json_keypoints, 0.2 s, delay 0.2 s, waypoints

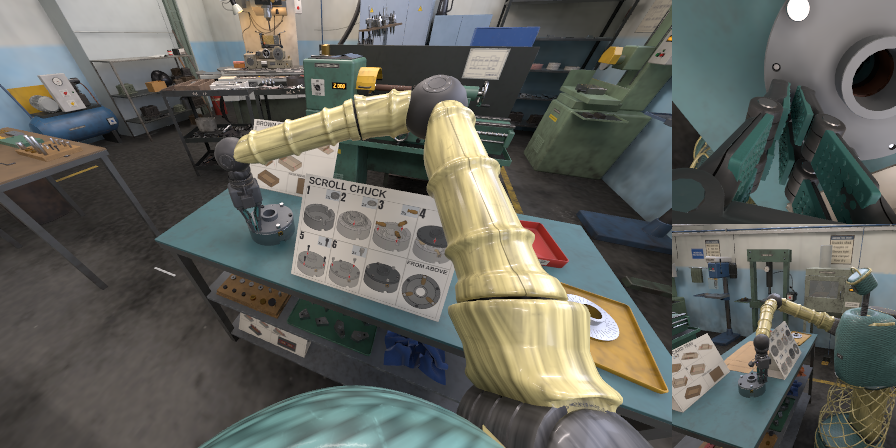R 743 22 88, 1 -1 -100, 9 -100 1, 5. Base. Head -20 40. Camera 130 -30 555, 72 -27 -64, -35 -94 0
{"arm": {"points": [742.7, 22.5, 208.4, 742.3, 34.4, 88.3, 744.4, 9.3, 88.5]}, "base": [0.0, 0.0, 0.000], "head": [-0.356, 0.699]}

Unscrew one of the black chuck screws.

{"arm": {"points": [743.2, 23.1, 208.0, 737.4, 40.6, 88.0, 750.2, 6.5, 87.9]}, "base": [-0.1, 0.0, -0.001]}
